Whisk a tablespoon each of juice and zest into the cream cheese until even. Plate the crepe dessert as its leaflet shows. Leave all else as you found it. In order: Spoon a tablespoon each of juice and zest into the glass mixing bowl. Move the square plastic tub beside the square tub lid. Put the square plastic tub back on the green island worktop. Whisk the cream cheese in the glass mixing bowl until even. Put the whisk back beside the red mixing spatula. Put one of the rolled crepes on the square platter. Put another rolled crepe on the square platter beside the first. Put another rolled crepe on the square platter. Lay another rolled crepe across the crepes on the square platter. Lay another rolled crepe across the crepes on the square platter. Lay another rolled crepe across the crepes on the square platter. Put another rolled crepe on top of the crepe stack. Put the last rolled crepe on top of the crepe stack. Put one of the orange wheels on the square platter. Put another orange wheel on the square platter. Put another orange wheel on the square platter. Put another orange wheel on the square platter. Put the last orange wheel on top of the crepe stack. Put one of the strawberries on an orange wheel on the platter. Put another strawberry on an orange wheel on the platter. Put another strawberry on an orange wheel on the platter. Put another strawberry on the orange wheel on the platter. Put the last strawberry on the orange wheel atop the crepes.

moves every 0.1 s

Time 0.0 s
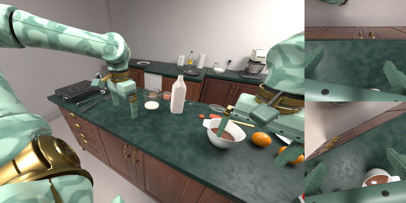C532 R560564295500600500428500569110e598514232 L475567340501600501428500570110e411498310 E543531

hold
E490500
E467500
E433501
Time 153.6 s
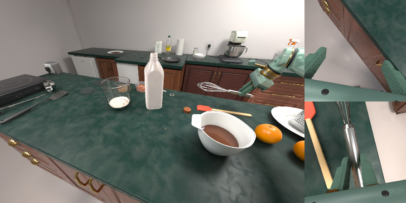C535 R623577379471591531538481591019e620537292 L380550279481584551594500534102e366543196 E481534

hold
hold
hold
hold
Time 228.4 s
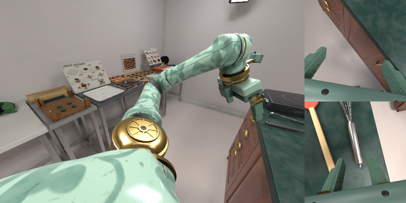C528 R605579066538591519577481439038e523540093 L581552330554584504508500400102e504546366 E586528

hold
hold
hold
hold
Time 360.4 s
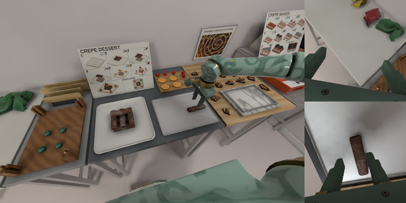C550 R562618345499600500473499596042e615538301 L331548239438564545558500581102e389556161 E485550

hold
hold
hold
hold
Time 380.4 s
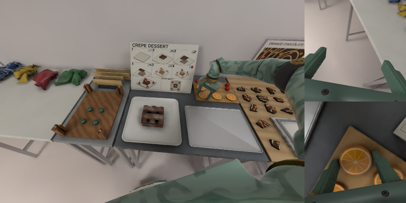C550 R586636373500600500436500577062e602549310 L331548239438564545558500581102e389555161 E485550

hold
R500499500500500500497
hold
hold
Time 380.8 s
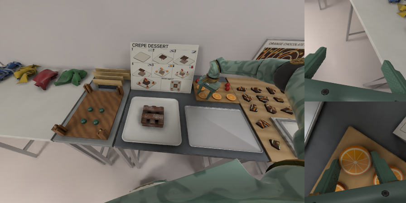C550 R586636373500600500436500577057e602549310 L331548239438564545558500581102e389555161 E485550

R500498499
R500490499
R500481500
R500476500
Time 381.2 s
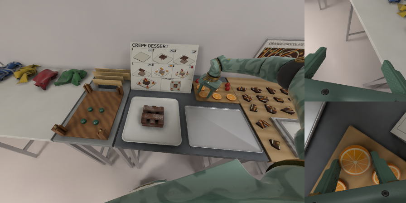C550 R586632373500600500436500577056e604547309 L331548239438564545558500581102e389555160 E485550

R500477500
R500486499
hold
hold
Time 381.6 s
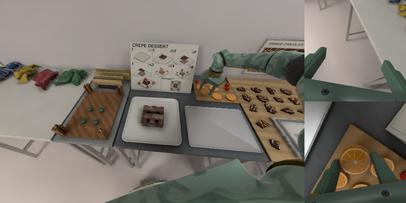C550 R586626373500600500436500577056e605544309 L331548239438564545558500581102e389555161 E485550

hold
hold
hold
hold
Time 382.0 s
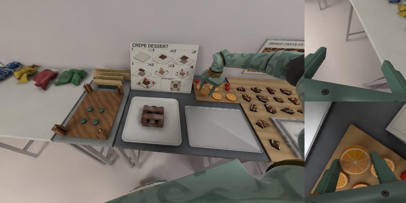C550 R586626373500600500436500577056e605544309 L331548239438564545558500581102e389555161 E485550

hold
hold
hold
hold
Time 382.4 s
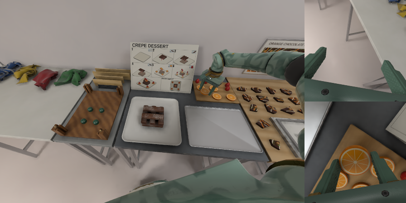C550 R586626373500600500436500577056e605544309 L331548239438564545558500581102e389555161 E485550

hold
hold
hold
hold
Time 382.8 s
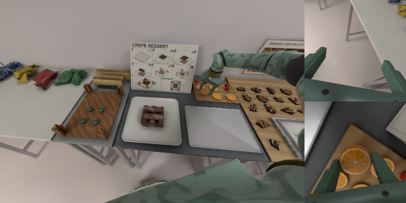C550 R586626373500600500436500577056e605544309 L331548239438564545558500581102e389555161 E485550

hold
hold
hold
hold
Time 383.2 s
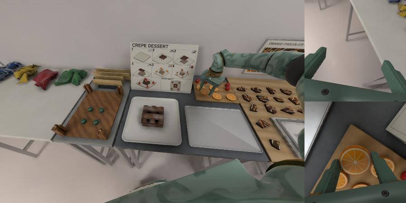C550 R586626373500600500436500577056e605544309 L331548239438564545558500581102e389555161 E485550

hold
hold
hold
hold
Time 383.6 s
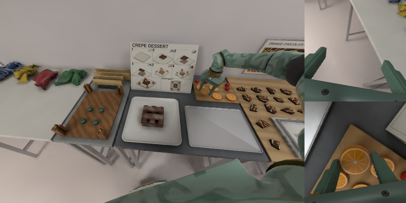C550 R586626373500600500436500577056e605544309 L331548239438564545558500581102e389555161 E485550

hold
hold
hold
hold
